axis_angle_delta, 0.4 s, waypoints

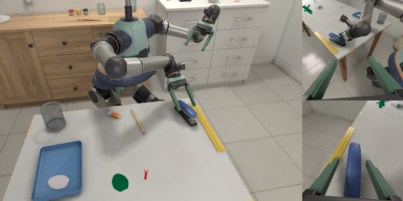R 524 -218 54, 70 -41 -58, -50 -87 1, 68. L 410 68 207, 0 -84 -55, -99 -8 13, 80. Camera 837 -943 657, -46 66 -60, 82 57 0

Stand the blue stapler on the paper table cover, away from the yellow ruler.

right position: 1.3 -0.9 -1.4; rotation: -0.67 0.73 -0.16 0.2
left position: 0.0 0.0 0.0
